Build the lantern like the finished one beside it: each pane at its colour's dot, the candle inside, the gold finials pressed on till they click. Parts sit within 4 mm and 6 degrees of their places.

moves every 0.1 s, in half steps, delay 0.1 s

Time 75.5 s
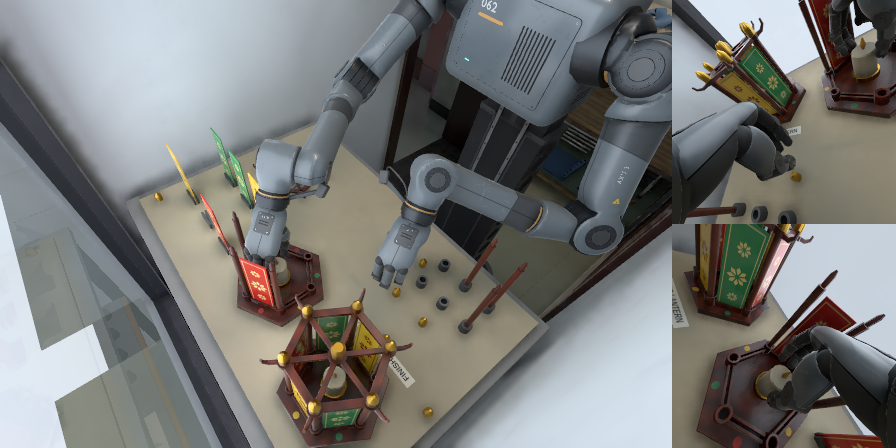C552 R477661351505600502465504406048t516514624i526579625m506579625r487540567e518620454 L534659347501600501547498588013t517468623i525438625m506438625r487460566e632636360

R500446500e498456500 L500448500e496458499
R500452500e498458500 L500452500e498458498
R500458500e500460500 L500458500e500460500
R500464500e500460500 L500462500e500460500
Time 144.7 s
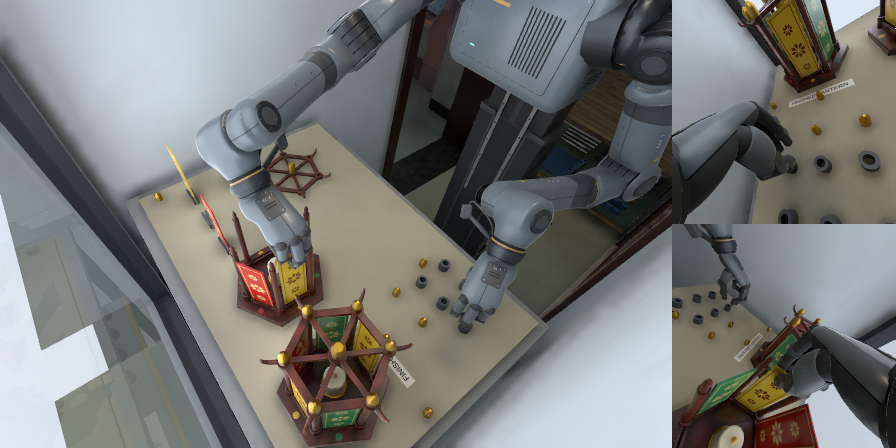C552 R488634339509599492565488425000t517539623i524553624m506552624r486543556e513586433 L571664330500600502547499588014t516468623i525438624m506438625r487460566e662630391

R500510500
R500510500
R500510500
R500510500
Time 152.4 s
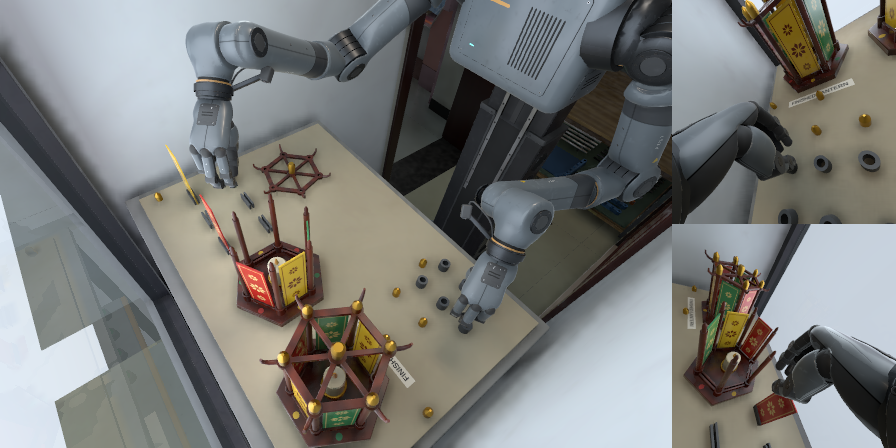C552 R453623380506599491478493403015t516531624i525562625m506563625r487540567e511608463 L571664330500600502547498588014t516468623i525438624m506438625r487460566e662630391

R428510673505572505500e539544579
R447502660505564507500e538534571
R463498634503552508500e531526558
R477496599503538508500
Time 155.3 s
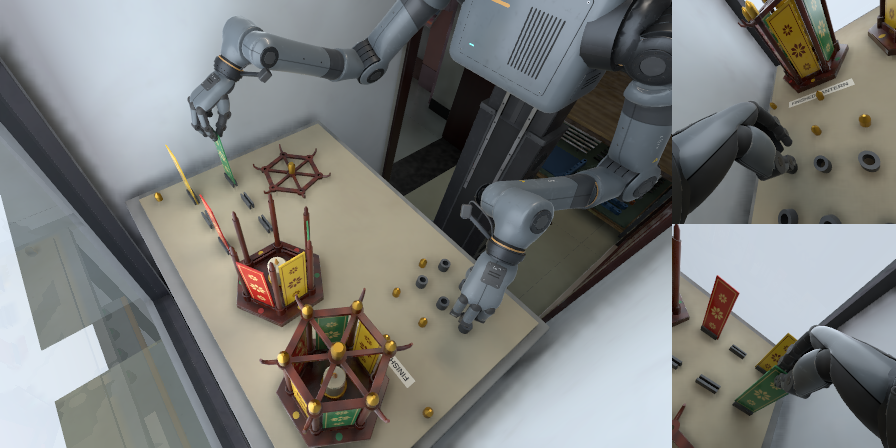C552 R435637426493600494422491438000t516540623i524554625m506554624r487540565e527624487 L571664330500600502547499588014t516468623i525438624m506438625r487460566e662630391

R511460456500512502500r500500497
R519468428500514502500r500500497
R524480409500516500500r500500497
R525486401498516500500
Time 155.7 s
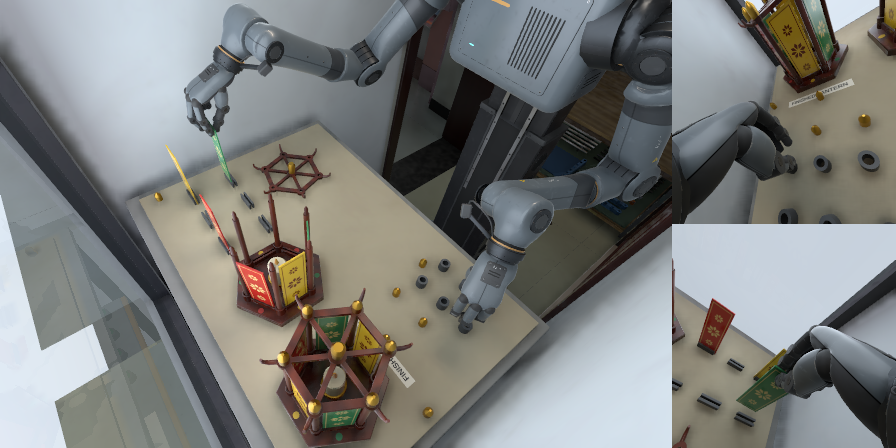C552 R438629417492600495417490445000t516540623i524554625m506554624r487540561e525623481 L571664331500600502547499588014t516468623i525438624m506438625r487460566e662630391

R526488399498516500500i499485494r500501497
R527490401500518500500
R527490401500518502500
R527490401498516502500r500501499e488474447
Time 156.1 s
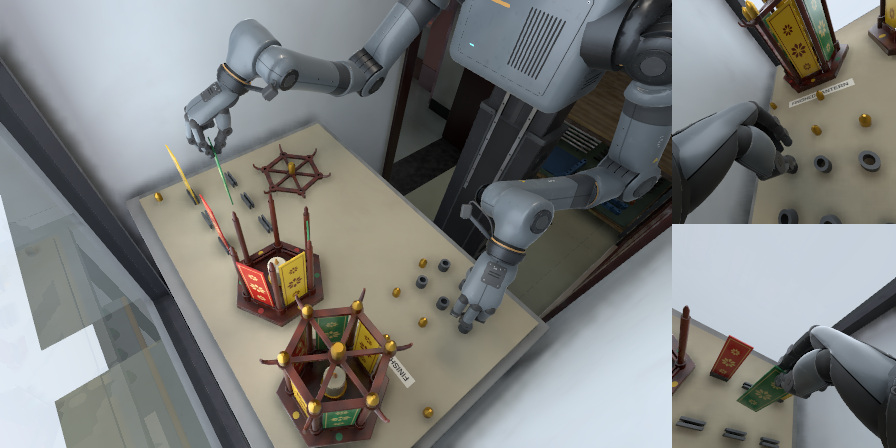C552 R443626396492600495411490456000t516540623i524554625m506554624r487541558e524621466 L571664330500600502547499588014t516468623i525438624m506438625r487460566e662630391

R527490401498516502500e473466460
R525490401498516502500e471458456
R527492401498516500500e472452450
R527490401498516500500e469442446
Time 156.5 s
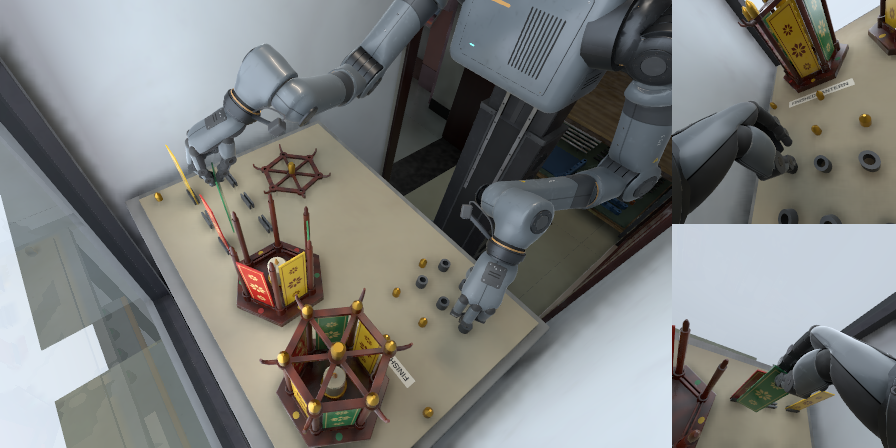C552 R449624374489599496406489468000t516540623i524554625m506554624r487542557e520614455 L571664330500600502547499588014t516468623i525438624m506438625r487460566e662630391

R527488405498514500500e471434446
R525490413498514500500e479432445
R524506435498512500500e491452457
R526524459498508500500e500478476
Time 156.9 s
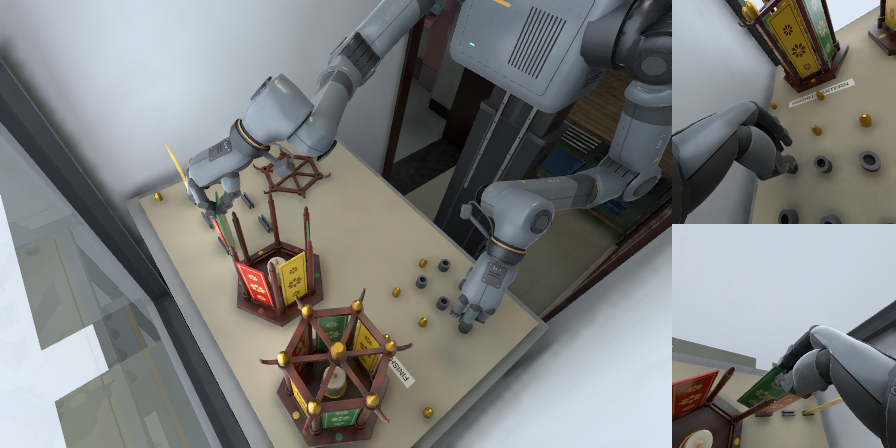C552 R455622353488599497403488479000t516540623i524554625m506554624r487542557e515600443 L571664330500600502547499588014t516468623i525438624m506438625r487460566e662630391

R523536482e505500493
R519534495500500500500
R512524500
R504510499
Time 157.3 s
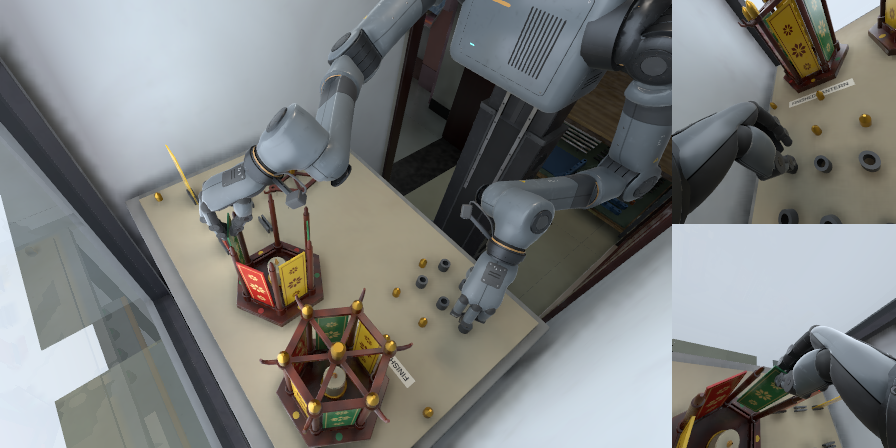C552 R460629347488599497402488483000t516540623i524554625m506554624r487542557e515598440 L571664330500600502547499588014t516468623i525438624m506438625r487460566e662630391

R500504500
R500502502
hold
hold
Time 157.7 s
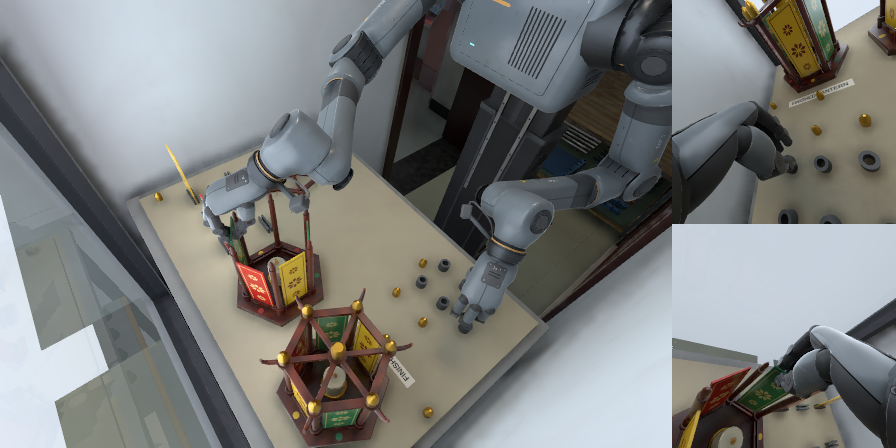C552 R460630347488599497402488483000t516540623i524554625m506554624r487542557e516599440 L571664330500600502547499588014t516468623i525438624m506438625r487460566e662630391

hold
R500500500
R500502500498506500500
R500506502496510501500
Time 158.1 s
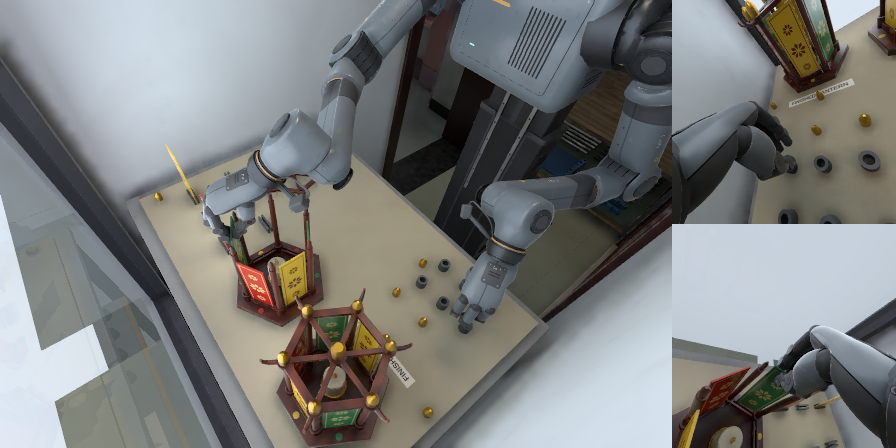C552 R460631348488599497402488483000t516540623i524554625m506554624r487542557e516599440 L571664330500600502547499588014t516468623i525438624m506438625r487460566e662630391

R500508502
R500510502
R500510500500502500500i499485493m500491496r500501500
R500508500
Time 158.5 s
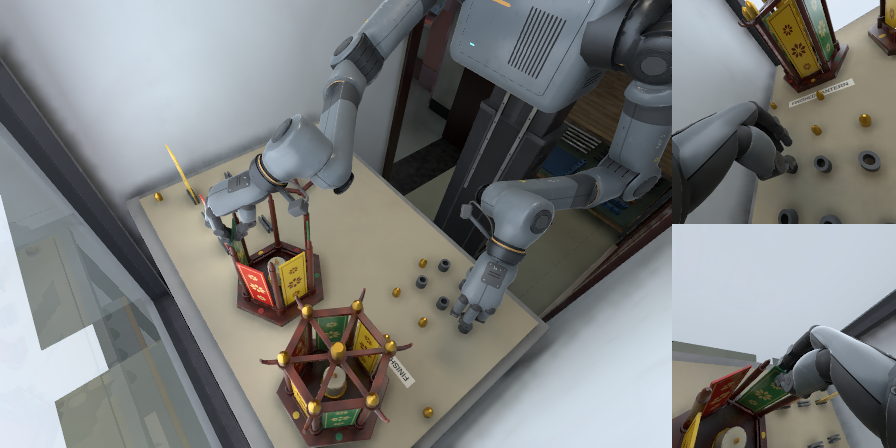C552 R460633348488599496402487487000t516540623i524554625m506554624r487542557e517599440 L571664330500600502547499588014t516468623i525438624m506438625r487460566e662630391

R500504500
hold
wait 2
R500502500
R500506500
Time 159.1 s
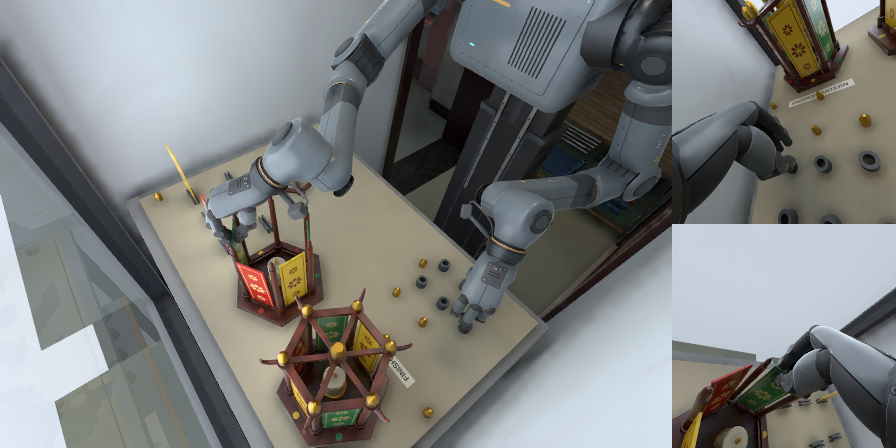C552 R460634348488599496402487488000t516540623i524554625m506554624r486543557e517600439 L571664330500600502547499588014t516468623i525438624m506438625r487460566e662630391

R500508500
R500510500
R500510500
R500510500
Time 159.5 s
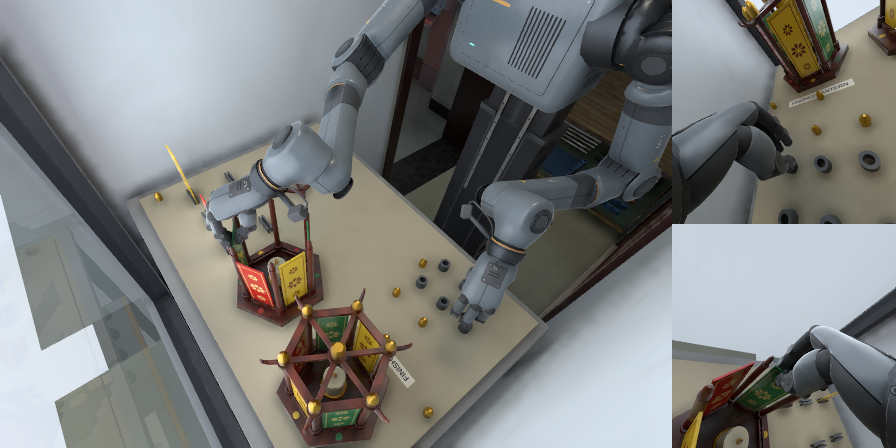C552 R460635348488599496402487488000t516540623i524554625m506554624r486543557e517600439 L571664330500600502547499588014t516468623i525438624m506438625r487460566e662630391

R500510500
R500510500
R500508500
hold
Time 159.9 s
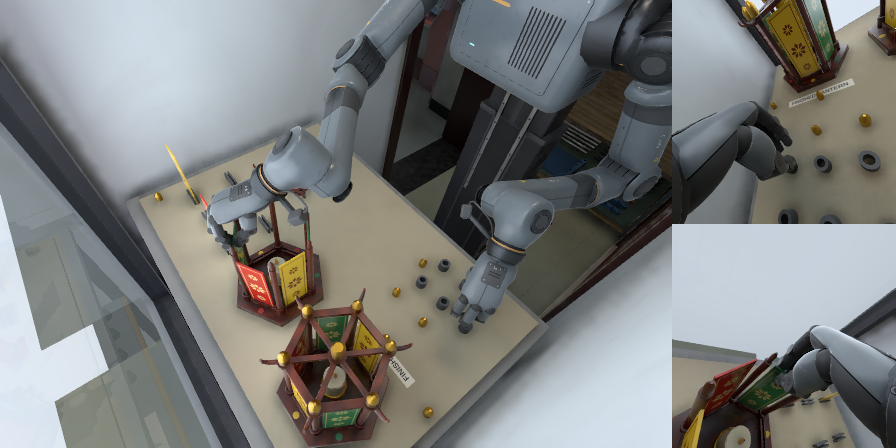C552 R460638348488599496402487488000t516540623i524554625m506554624r486543557e518600439 L571664330500600502547499588014t516468623i525438624m506438625r487460566e662630391

hold
R502502502500510500500
R502502502500520500500
R500502500500516500500
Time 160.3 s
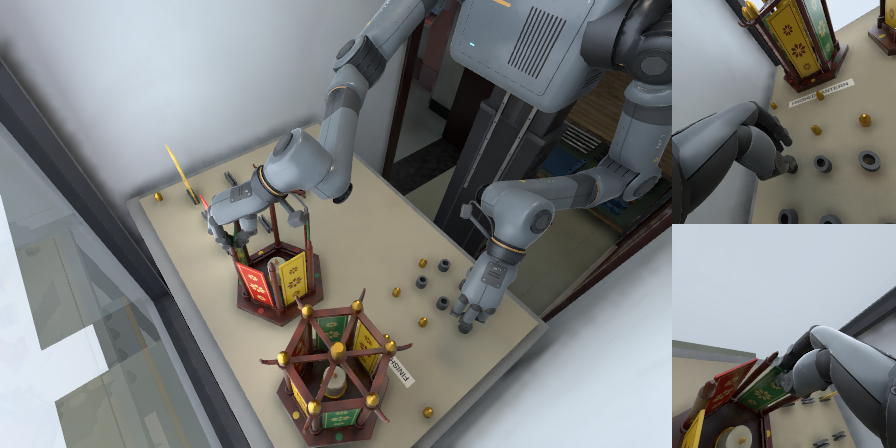C552 R460638348487599496401487491000t516540623i524553625m506554624r486543557e518600438 L571664330500600502547499588014t516468623i525438624m506438625r487460566e662630391

hold
hold
Rt504518493i499489495m500492496
Rt501506498i500496499m500497499
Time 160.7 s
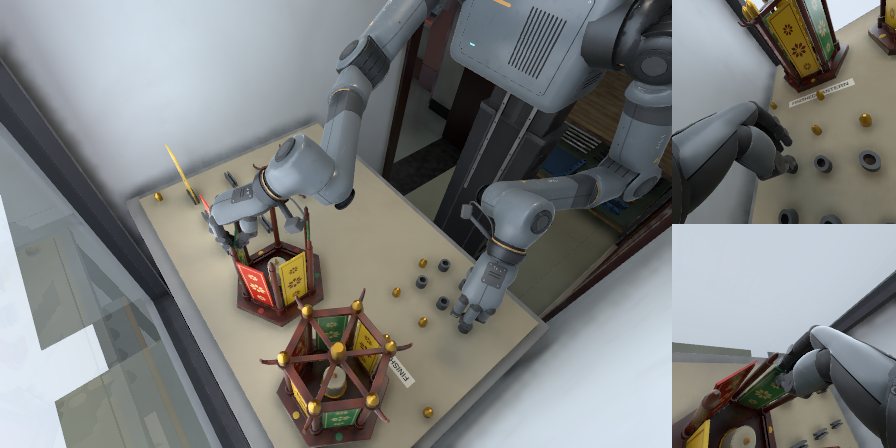C552 R460638348487599497401487498000t516540623i524553625m506555624r486543557e520599436 L571664330500600502547499588014t516468623i525438624m506438625r487460566e662630391

R500502500t500499500i500501500m500501500
Rt500499500i500501500m500501500
Rt500499500i500502500m500502500
Rt500498500i500502500m500502500
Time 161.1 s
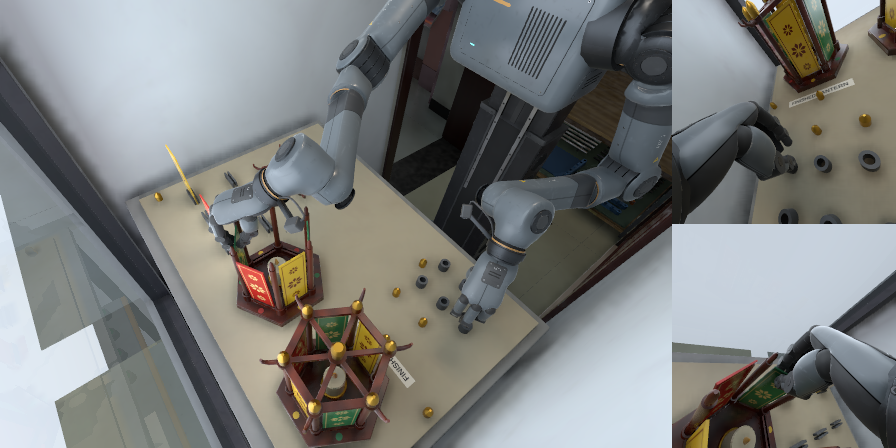C552 R460638348487599497401487498001t516538623i524554625m506556625r486543557e520599436 L571664330500600502547499588014t516468623i525438624m506438625r487460566e662630391

Rt500495500i501507500m500506500r500499501
Rt501494500i501507500r500499505
Rr500497507
Rm500501500r500498507
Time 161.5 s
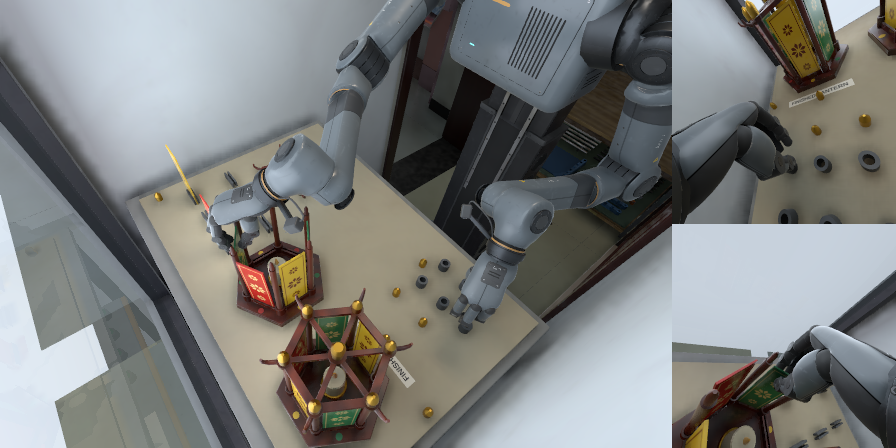C552 R460638348487599497401487498011t516534623i525560625m506562625r487542558e520599436 L571664330500600502547499588014t516468623i525438624m506438625r487460566e662630391

Rr500499505
hold
hold
Rr500500501
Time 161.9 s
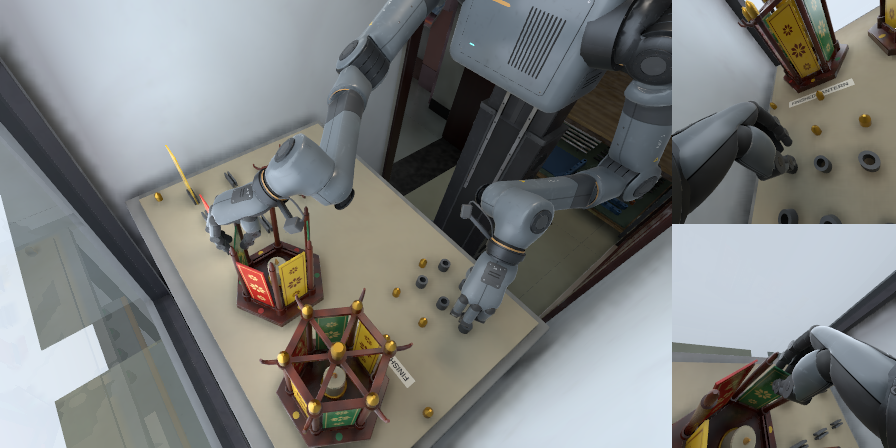C552 R460638348487599497401487498015t516532623i525563625m506563625r487540566e520599436 L571664330500600502547499588014t516468623i525438624m506438625r487460566e662630391

R500490500
R500474500
R500460500
R500454502500498500500
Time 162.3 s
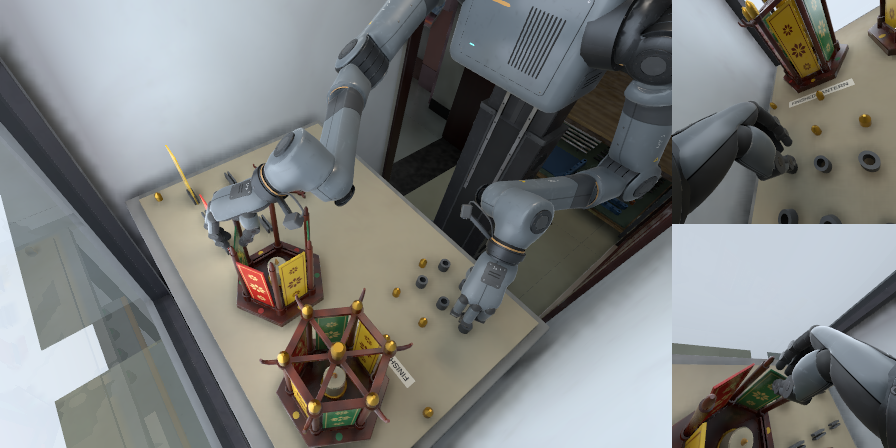C552 R460635348487599497401487498015t516531623i525563625m506563625r487540567e519599436 L571664330500600502547499588014t516468623i525438624m506438625r487460566e662630391

R497454505500492500500
R492458511500486500500
R480466527502478498500
R465474548502470498500e462510565
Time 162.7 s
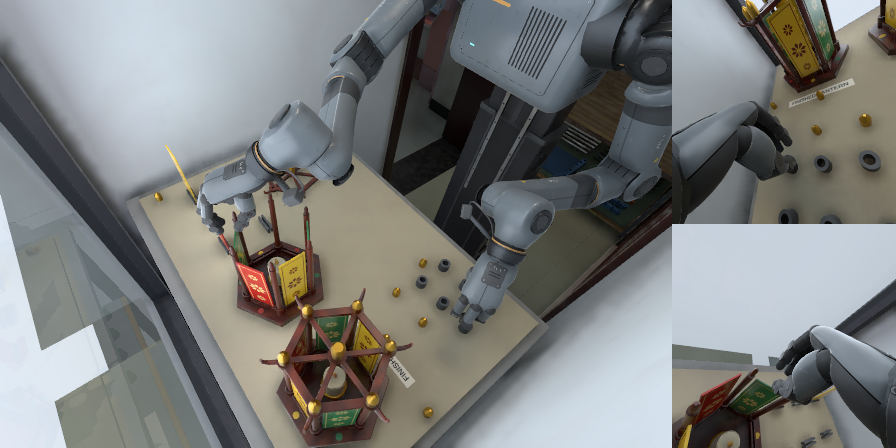C552 R459625349488599496401487490015t516531623i525563625m506563625r487540567e516598438 L571664330500600502547499588014t516468623i525438624m506438625r487460566e662630391

R454482564502466498500
R449488573502466498500
R450498569502466498500
R457510560502466498500
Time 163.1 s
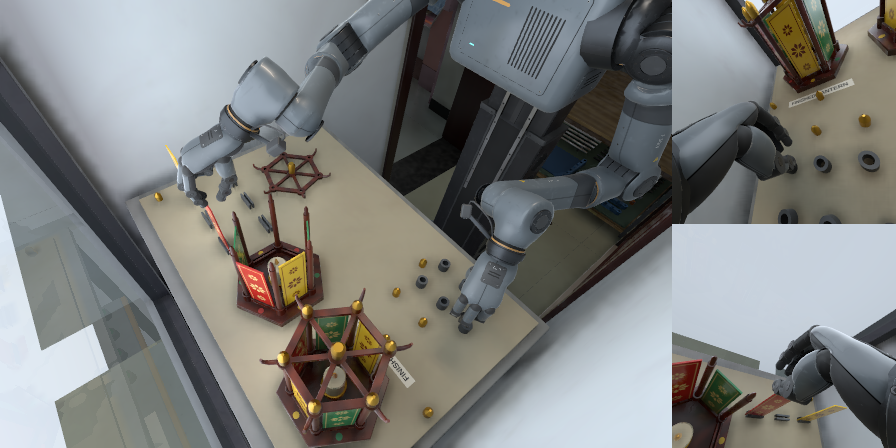C552 R450622361490599495406489468015t516531623i525563625m506563625r487540567e509600454 L571664330500600502547499588014t516468623i525438624m506438625r487460566e662630391

R468526544502468498500
R478542530502470500500
R487546518502474500500
R493538509500482500500
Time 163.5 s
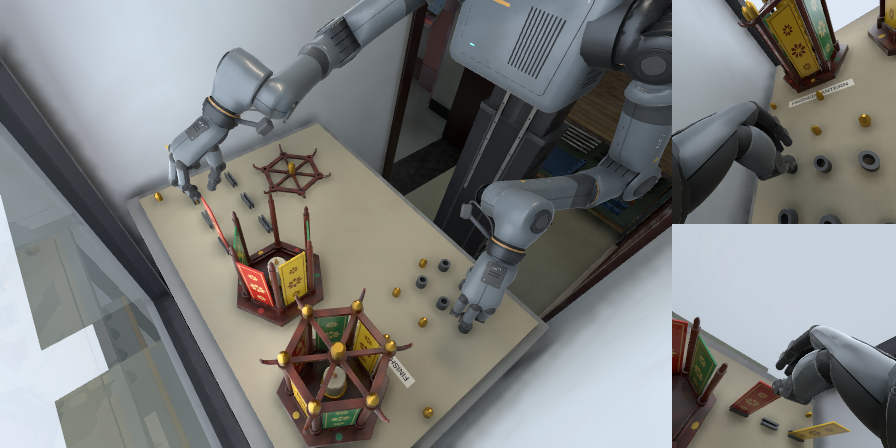C552 R443629372493600495418491444015t516531623i525563625m506563625r487540567e506603466 L571664330500600502547499588014t516468623i525438624m506438625r487460566e662630391

R498524502500490500500
R502512500
hold
hold
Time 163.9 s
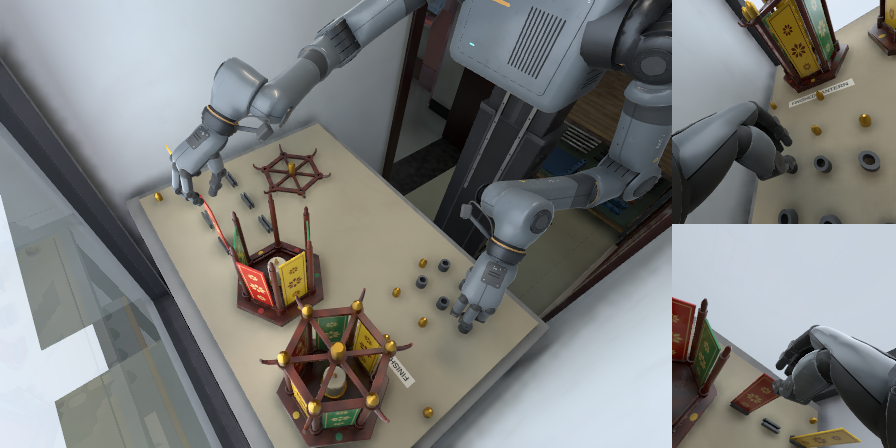C552 R442633373493600494422491438015t516531623i525563625m506563625r487540567e506604469 L571664330500600502547499588014t516468623i525438624m506438625r487460566e662630391

R500500500
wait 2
R498518498
R497536496
R498542498
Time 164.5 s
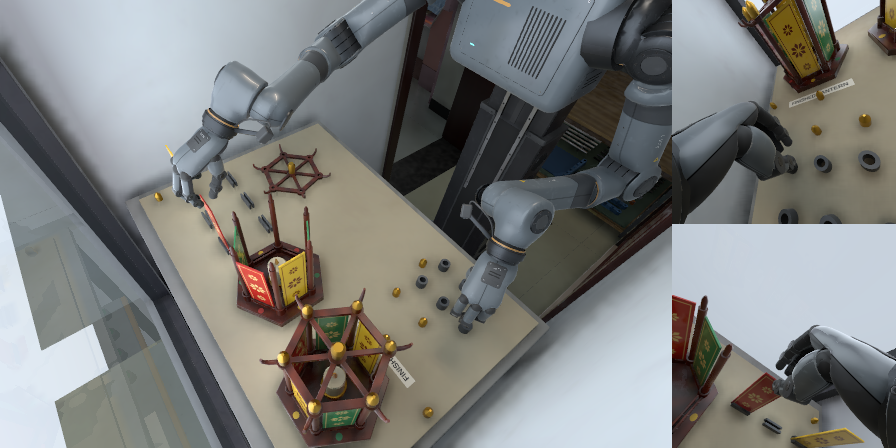C552 R442636372493600494422491439015t516531623i525563625m506563625r487540567e507604469 L571664330500600502547499588014t516468623i525438624m506438625r487460566e662630391

R498536500
R500524502
hold
R500500500
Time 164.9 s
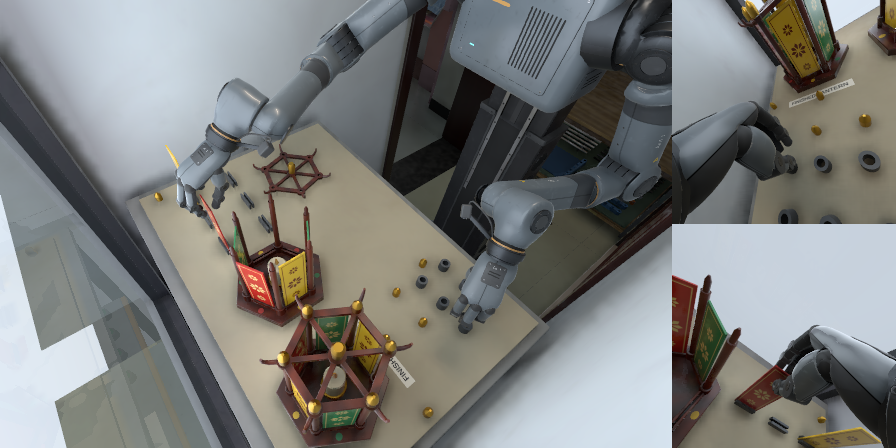C552 R442642372493600494422491439015t516531623i525563625m506563625r487540567e508606468 L571664330500600502547499588014t516468623i525438624m506438625r487460566e662630391

Rt500502500i500497500m500497500
Rt500504500i499494500m500495500
Rm500495500
Rt500504500i499494500m500495500
Rt500504500i499494500m500495500
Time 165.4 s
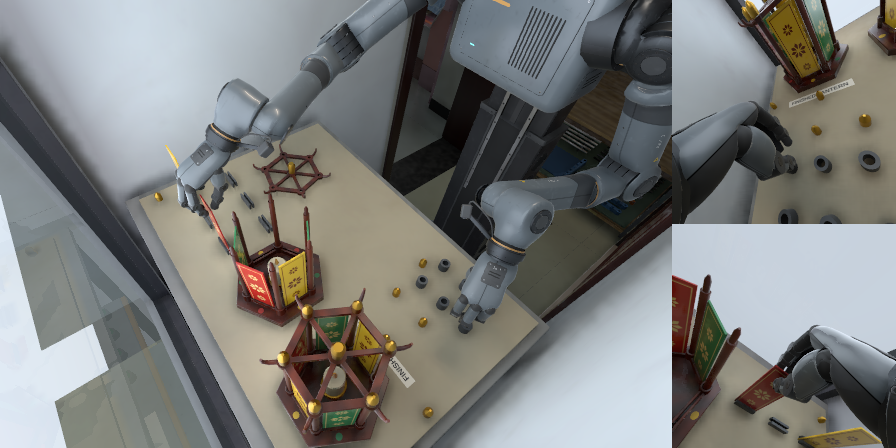C552 R442642372493600494422491439007t517535623i524558625m506558625r487540567e508606468 L571664330500600502547499588014t516468623i525438624m506438625r487460566e662630391

Rm500495500
Rm500496499
R500498500t501509497i500494497m500496497r500500499
R500494500t503519493i499490496m500493496r500500497e492494503
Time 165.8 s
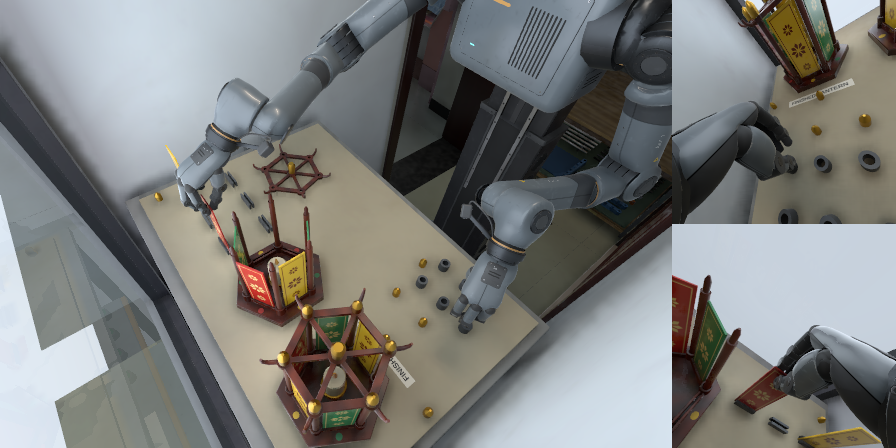C552 R442642372493600494422491439001t516537624i524554626m506554625r487540567e508606468 L571664330500600502547499588014t516468623i525438624m506438625r487460566e662630391

R500478500t504526489i499487494m500490494
R500464500t503524489r500500497
R504456499500494500500t503524489i499485493m500489494r500500497
R514454498500488500500i499485494r500500497
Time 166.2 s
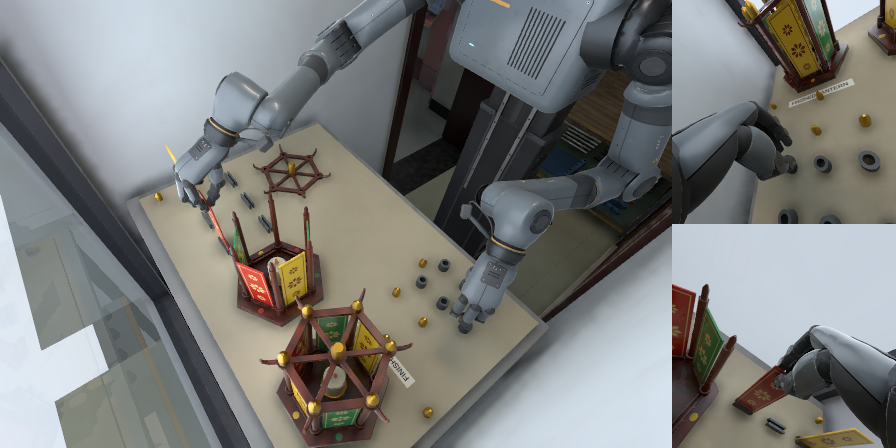C552 R442638372493600494422491439000t516539623i524553625m506553624r487540564e507604469 L571664330500600502547499588014t516468623i525438624m506438625r487460566e662630391

R537452492498480500500r500500497
R563456486498474500500
R582464481498472500500r500501497
R594470479498470500500
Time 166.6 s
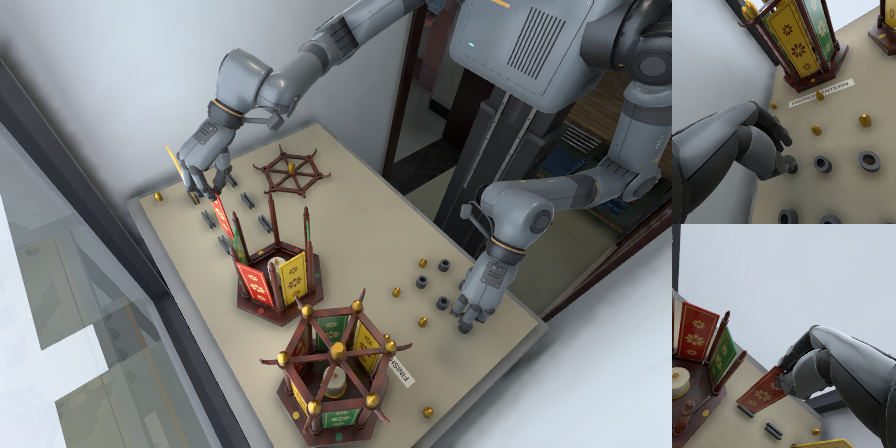C552 R449628370494600492431490428000t516539623i524553625m506553624r487540560e506603472 L571664330500600502547499588014t516468623i525438624m506438625r487460566e662630391

R598474478498470498500
R596476479498470498500t504524490r500501499
R588480480498472500500
R578484481500476500500
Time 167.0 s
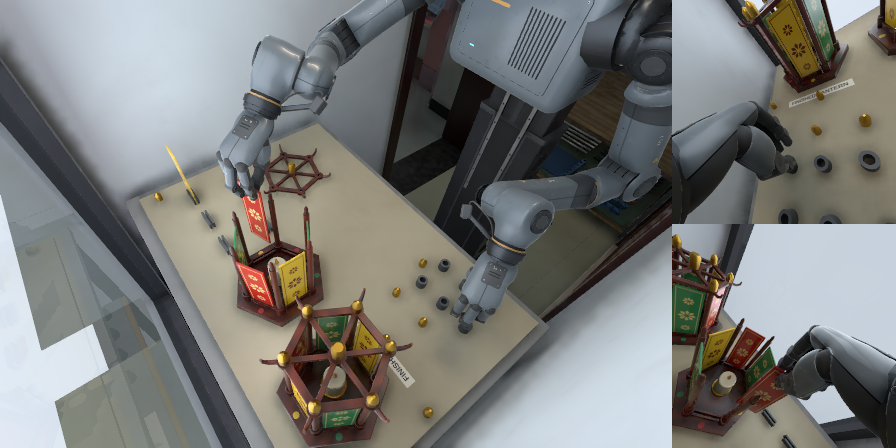C552 R470622366496599489449488415000t516539623i524552625m506553624r487541558e507606474 L571664330500600502547499588014t516468623i525438624m506438625r487460566e662630391

R557490487500480498500
R533498493500486498500
R517522503500492498500
R510542513
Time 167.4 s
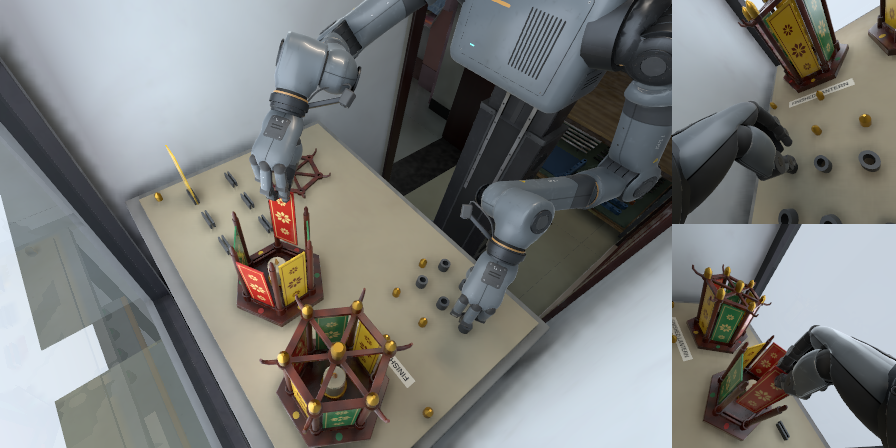C552 R483620363497599488462488408000t516539623i524552625m506553624r487542557e508607474 L571664330500600502547499588014t516468623i525438624m506438625r487460566e662630391

R507546519498498500500
R507538517e510510527
R504524510500500500500
R500510502
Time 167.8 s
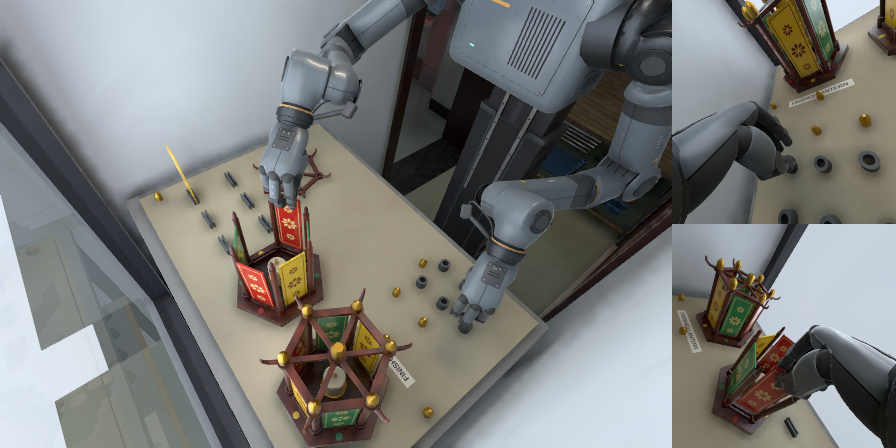C552 R485629366498599487464488408000t516539623i524553625m506553624r487542557e510610479 L571664330500600502547499588014t516468623i525438624m506438625r487460566e662630391

R500504500
hold
R500500500
hold
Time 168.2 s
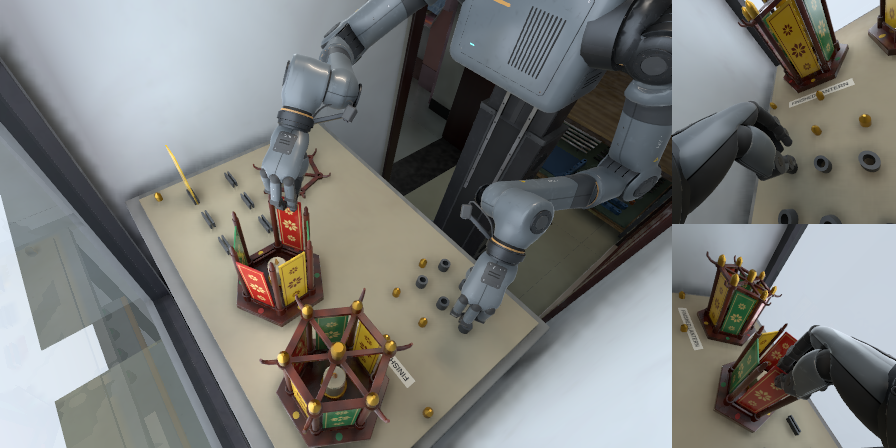C552 R485630367498599488464488408000t516539623i524553625m506553624r487542557e511610480 L571664330500600502547499588014t516468623i525438624m506438625r487460566e662630391

hold
hold
R500504498498502500500
R500508498
R500510500498502500500i499485493m500490495r500501499
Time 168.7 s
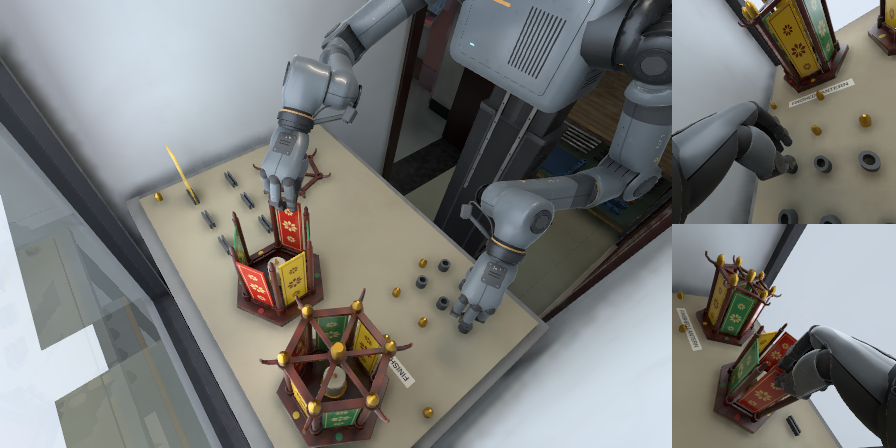C552 R485631366498599487463487408000t516539623i524553625m506553624r487542557e511610480 L571664330500600502547499588014t516468623i525438624m506438625r487460566e662630391

R500510500
R500510500
R500510500
R500500500
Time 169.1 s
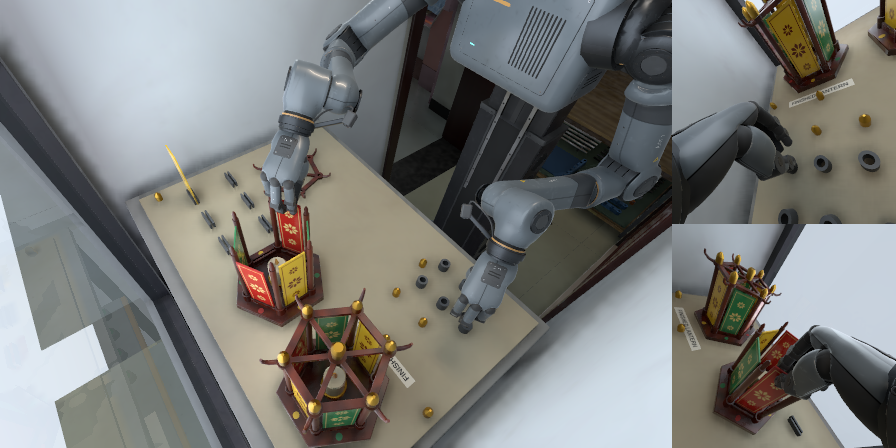C552 R485632366497599486463486408000t516539623i524552625m506553624r486543556e512611480 L571664330500600502547499588014t516468623i525438624m506438625r487460566e662630391

hold
hold
hold
hold
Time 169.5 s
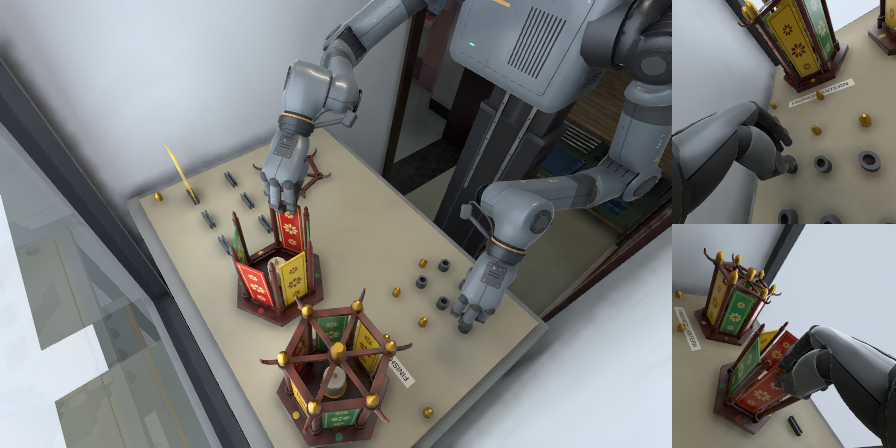C552 R485632366498599486463486408000t516539623i524552625m506553624r486543556e512611480 L571664330500600502547499588014t516468623i525438624m506438625r487460566e662630391

hold
R500494502
R500490500
R500492500502502502500
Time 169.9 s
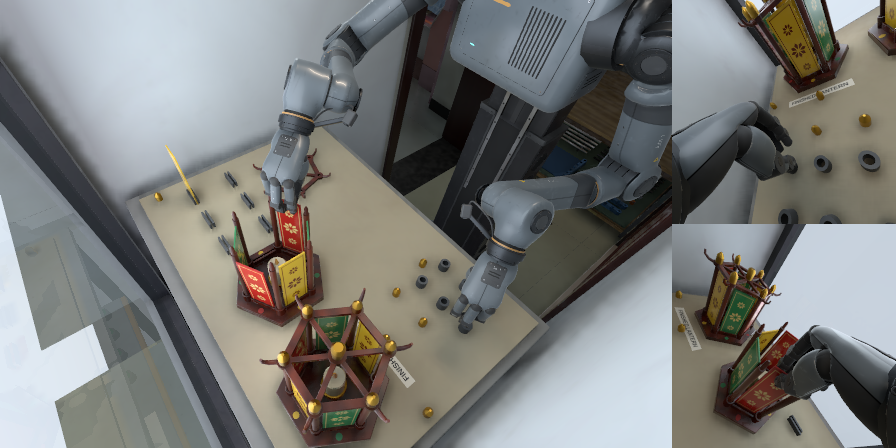C552 R485632366498599486462487408000t516539623i524552625m506553624r486543556e512611480 L571664330500600502547499588014t516468623i525438624m506438625r487460566e662630391

R502496500502504502500
hold
R500500500
hold
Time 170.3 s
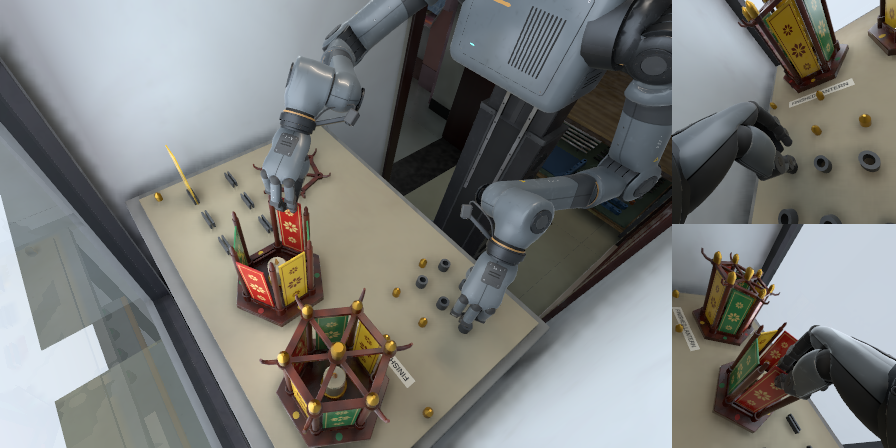C552 R485631366497599487461487409000t516539623i524552625m506553624r486543556e511611480 L571664330500600502547499588014t516468623i525438624m506438625r487460566e662630391

R500502502
hold
R500500500
hold
Rt505524489
R500500500
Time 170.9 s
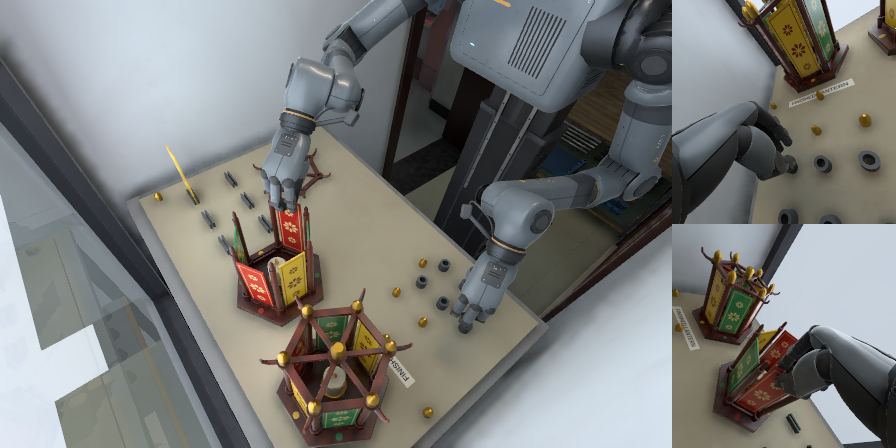C552 R485631366497599487461487409000t516539623i524552625m506553624r486543556e511611480 L571664330500600502547499588014t516468623i525438624m506438625r487460566e662630391

R500504500500500502500
R500508500
R500510500
R500510500
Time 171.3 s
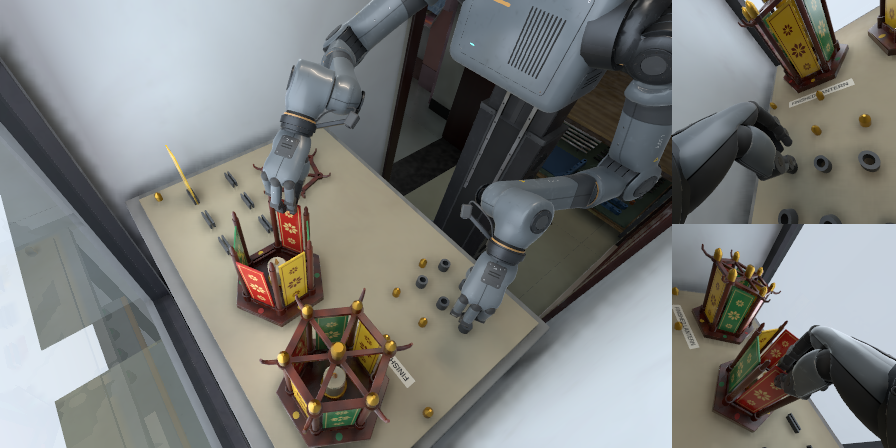C552 R485632366496599488461487409000t517539623i524553625m506553624r486543556e512611480 L571664330500600502547499588014t516468623i525438624m506438625r487460566e662630391

R500508500
hold
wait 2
R500500500
R500504498
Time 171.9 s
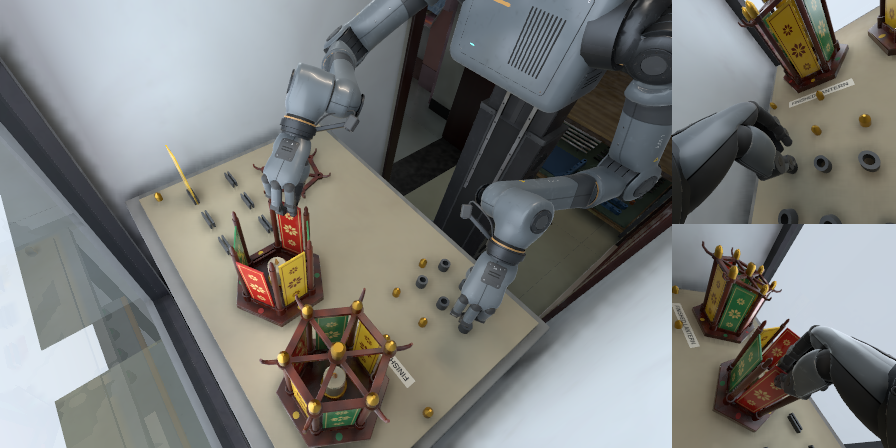C552 R485634366496599488461487409000t517539623i524553625m506553624r486543556e512612480 L571664330500600502547499588014t516468623i525438624m506438625r487460566e662630391

R500508498
R500510500
R500510500
R500510500
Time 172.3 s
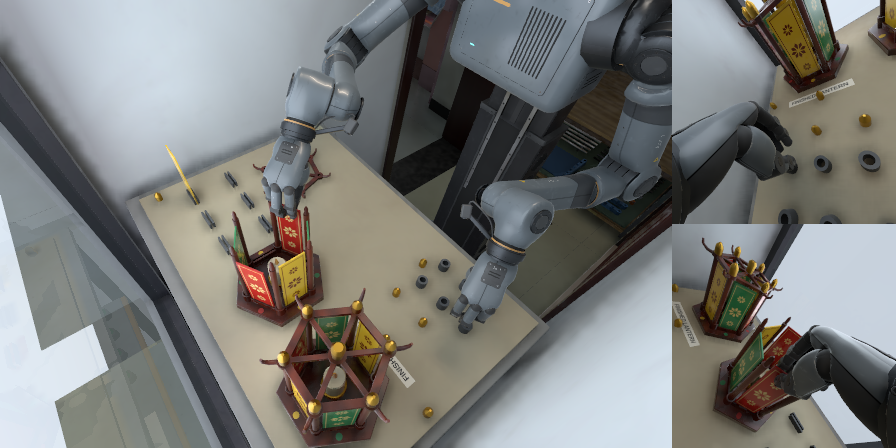C552 R485636366496599488461487409000t517539623i524553625m506553624r486543556e513612480 L571664330500600502547499588014t516468623i525438624m506438625r487460566e662630391

R500510500
R502510500
R502508500
hold
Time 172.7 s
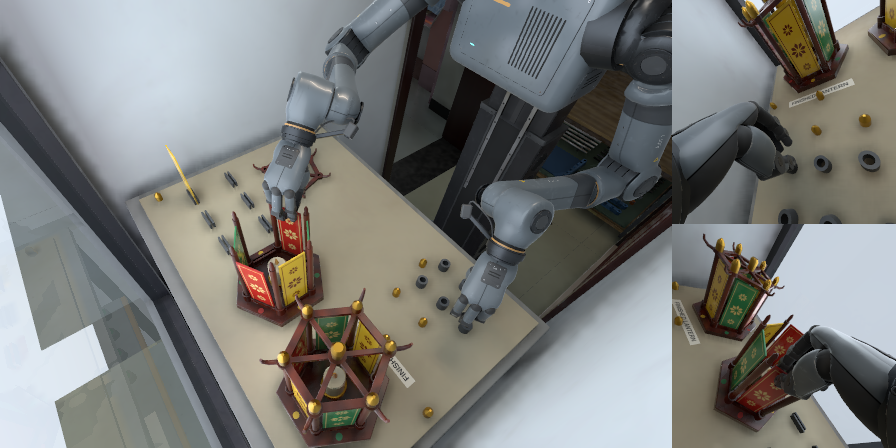C552 R485638366496599488461487409000t517539623i524553625m506553624r486543556e513613480 L571664330500600502547499588014t516468623i525438624m506438625r487460566e662630391

hold
hold
R500500502498512500500
R500500502498522500500
R500500502500516500500
